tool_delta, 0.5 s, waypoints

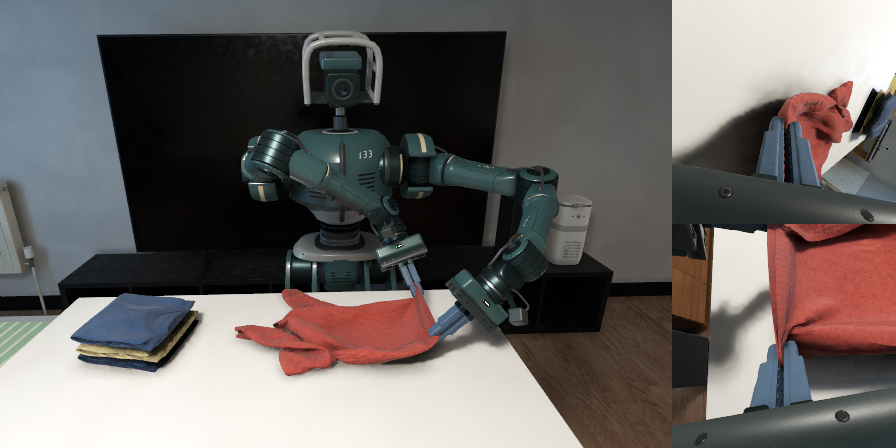R 178 455 828, 32 73 -61, -94 31 -14, 3. L 187 456 669, -73 69 -6, -69 -73 -1, 4. Base. Camera 1373, 0 33 94, 100 1 0

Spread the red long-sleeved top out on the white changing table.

R473462531504501501498 L495446485504496499496 B500500500
